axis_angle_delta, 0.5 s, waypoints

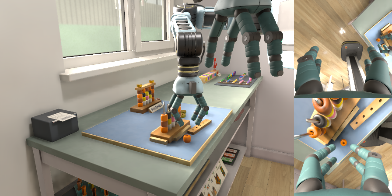R 426 -70 95, 0 -1 -100, -99 10 0, 34, tips 19 -25 131, 19 25 131, -19 24 131, -19 -24 131. L 446 186 289, 0 0 -100, 0 -100 0, 112, tips 19 66 131, 19 -66 131, -19 -66 131, -19 66 131. Base. Camera 684 526 337, -21 -94 -26, -97 23 -4

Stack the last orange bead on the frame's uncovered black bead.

right position: -0.4 1.0 -4.0; rotation: 0.08 0.01 1.00 5.4; gripper: 3.4; thumb: 0.0 -0.1 0.0; index: 0.0 0.0 0.0; middle: 0.0 0.0 0.0; ring: 0.0 0.0 0.0
base: 0.0 0.0 0.0
